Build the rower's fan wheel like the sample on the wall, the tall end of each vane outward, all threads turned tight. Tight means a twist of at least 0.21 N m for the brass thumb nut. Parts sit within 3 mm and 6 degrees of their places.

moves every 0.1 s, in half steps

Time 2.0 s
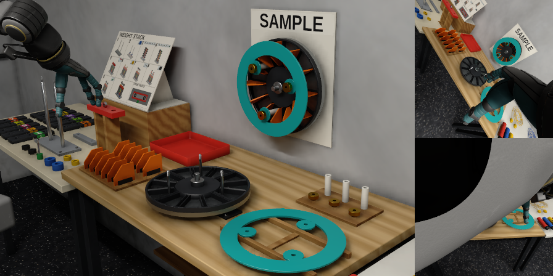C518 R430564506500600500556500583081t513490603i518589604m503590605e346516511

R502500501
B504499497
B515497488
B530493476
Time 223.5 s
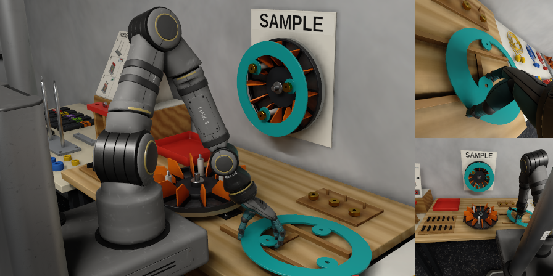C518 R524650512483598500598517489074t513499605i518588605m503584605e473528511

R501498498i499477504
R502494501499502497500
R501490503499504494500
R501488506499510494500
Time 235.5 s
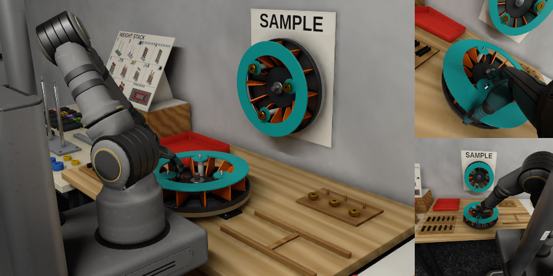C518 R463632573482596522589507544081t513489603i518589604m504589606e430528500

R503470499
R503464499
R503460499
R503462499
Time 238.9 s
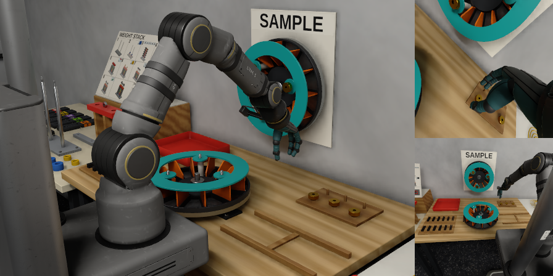C518 R551620571495600503575502566042t513512604i518567605m504567605e489530502

R623560495496488492500
R601582495496488492500
R567592496497490493500
R537590498497492493500
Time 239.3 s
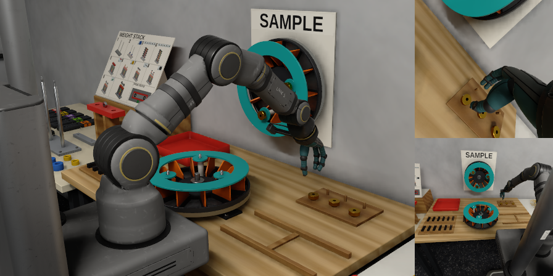C518 R567633571498600501571501571042t513512604i518567605m504567605e503542503

R516570498499494494500
R506550499
R501526498
hold
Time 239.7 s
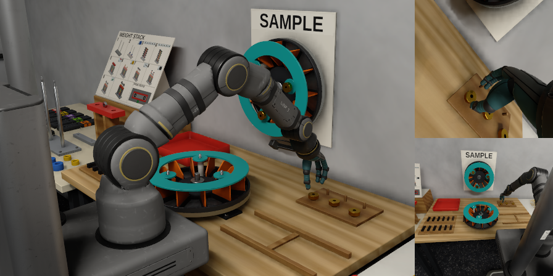C518 R568641571500600500569500572042t513512604i518567605m504567605e507548505

R500502500
hold
R500500500
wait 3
R498498499
hold
hold
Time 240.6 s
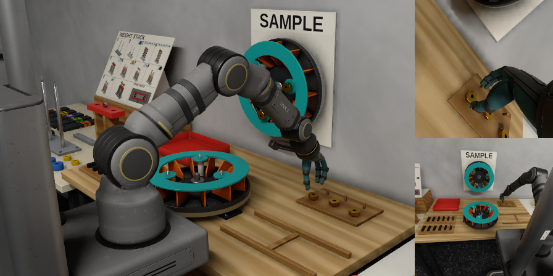C518 R568641571500600500569500572042t513512604i518567605m504567605e507548505

hold
R500510500
R500522500
R500538500
R500544500500502500500
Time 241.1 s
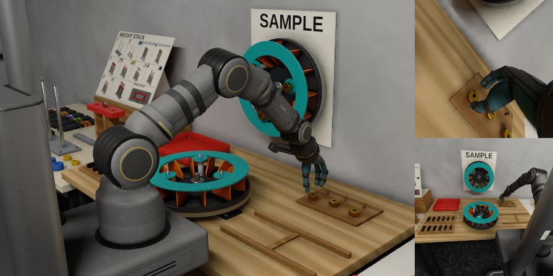C518 R568644571500600500569500572042t513512604i518567605m504567605e507550506

R500538500
R500528500
R501516498500500500500
hold
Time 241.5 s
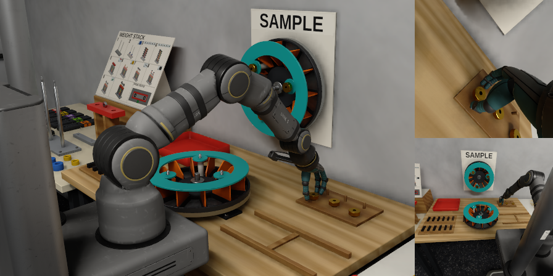C518 R568650571500600500570500571042t513512604i518567605m504567605e508553508

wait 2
R500498500
hold
Rt500505500i500495500m500495500
hold
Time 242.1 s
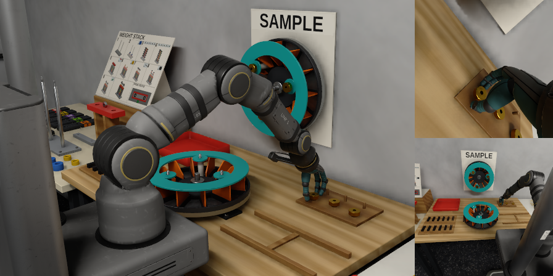C518 R568650571500600500570500572038t513514605i518565605m504564605e508553508

Rt500505500i500495500m500495500
Rt500504500i500495500m500495500
Rt500504500i500495500m500496500
Rt500504500i500495500m500495500
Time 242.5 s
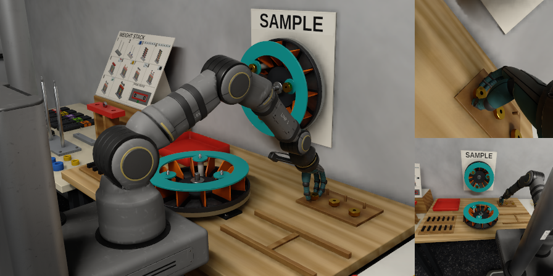C518 R568650571500600500570500572027t513519605i518559605m504559605e508553508

Rt500504500i500495500m500495500
Rt500499500i500499500m500495500
Rt500504499i500498499m500500499
Rt500509498i500496499m500500499
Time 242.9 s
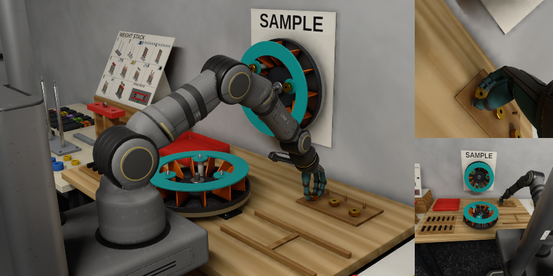C518 R568650571500600500570500572026t513519605i518557605m504557605e508553508

Rt501514497i500494498m500499499
Rt501512497m500497499
R501490498i499493499m500496499
R501472498t501507499i499495499m500497499
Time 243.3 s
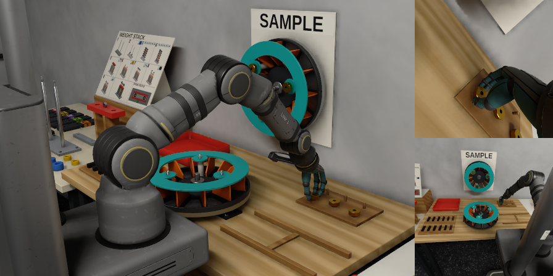C518 R568649571500600500570500572024t513521604i518557605m504558605e508553508

R498440499
R491404499
R474382500
R448378499t501509498i500494499m500497499
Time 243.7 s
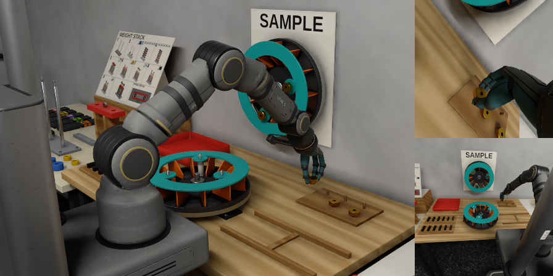C518 R567637571500600500570500572024t513520605i517557605m503557605e505545505

R416394500500498500500t501511497i500493498m500496499
R390418500
R371444499
R361466500
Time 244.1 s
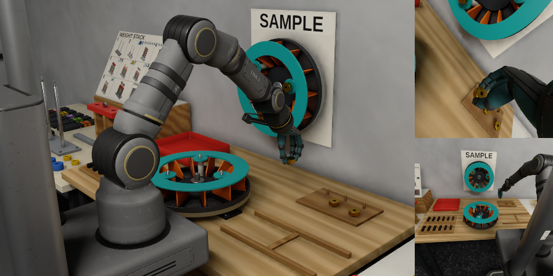C518 R548622571501600500569499572023t513521604i518557605m503557605e491531502

R357482499
R357492499499498502500
R357496499
R360498499
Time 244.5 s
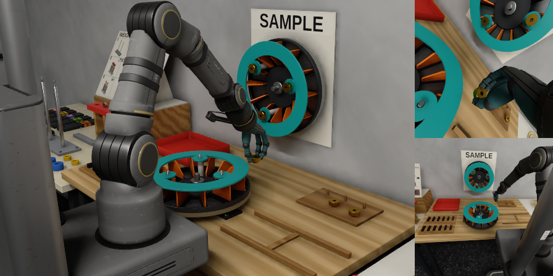C518 R525620571500600500569500573023t513521604i518557605m503557605e474524502

R369500500
R386504499
R416510500
R450516500
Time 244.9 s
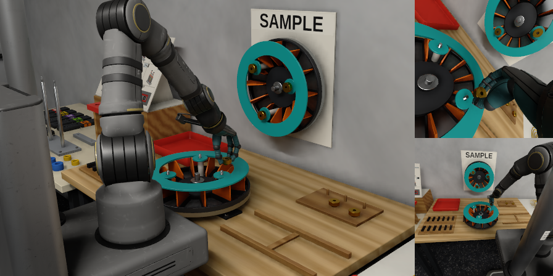C518 R507621571500600500569500573023t513521604i518557605m503557605e460521502

R478518500
hold
hold
hold
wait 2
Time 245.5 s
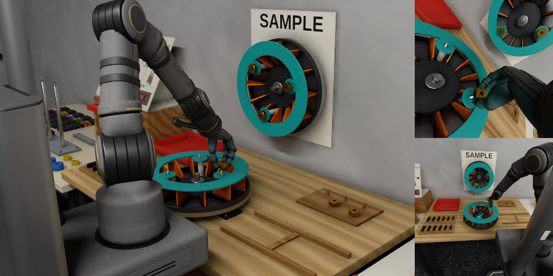C518 R505623571500600500569500573023t513521604i518557605m503557605e457522503

hold
hold
R502500501
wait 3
R501502498
R498506499
R498510499
